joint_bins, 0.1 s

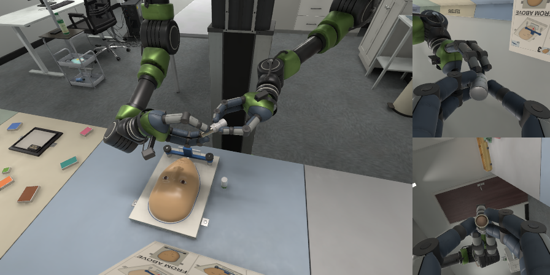R joints 0 2 69 123 -101 87, 424 6 1096, -15 99 -8, -17 -10 -98, 9, tips 0 -14 145, 12 12 146, -12 13 146. L joints -40 -36 113 -93 -37 16, 395 41 1098, 74 -67 -6, 65 74 -16, 10, tips 0 14 145, 12 -14 146, -12 -12 146. Torso joints 822. Base. Camera 736 121 1425, -65 -23 -72, -28 96 -5

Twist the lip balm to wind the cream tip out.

128 128 128 128 128 128 0 128 128 128 128 128 128 128 128 128 132 127 133 161 134 116 0 128 128 128 128 128 128 128 128 128 128 128 128 128
